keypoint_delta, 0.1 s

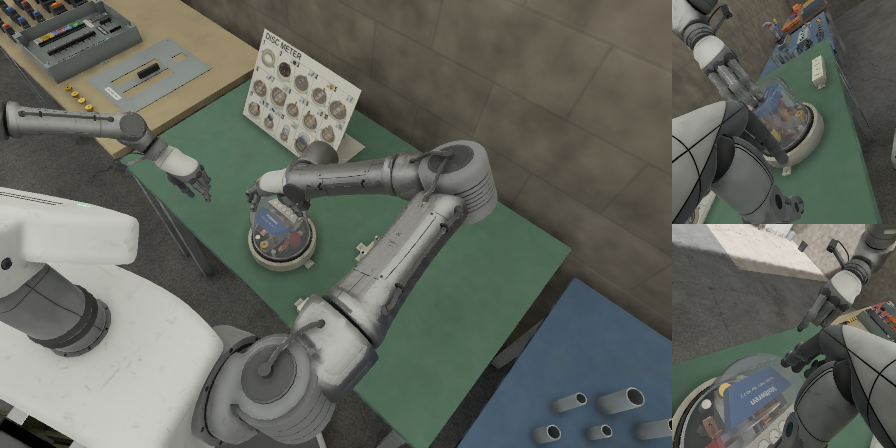R -150 876 599, -2 100 2, -97 -3 26, 103, tips 9 -10 133, 26 108 136, 9 110 134, -11 111 132. L -369 908 666, 17 98 -6, -92 18 35, 24, tips 14 -23 134, 17 -79 136, 7 -47 80, -11 -43 71. Base. Camera 1044, 0 84 54, 100 -1 0

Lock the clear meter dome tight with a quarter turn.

R500514500487499474514501520t500503501i499501500m498500502 L500501502496502502504500499t500500501i500500500m500500500r500500500 B500500500
